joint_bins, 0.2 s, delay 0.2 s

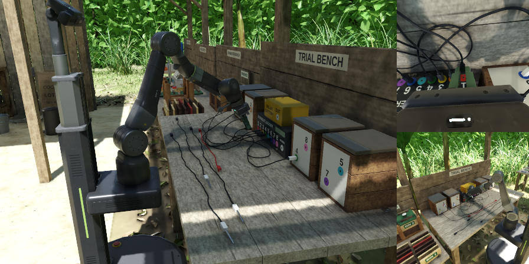R joints -25 34 87 -16 37 35, 628 150 59, 43 1 -91, -1 100 1, 12. Torso joints 325. Base. Camera 153 -1291 512, 15 94 -30, 99 -16 -3

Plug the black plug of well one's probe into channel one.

129 131 123 129 130 126 0 128 128 128 128
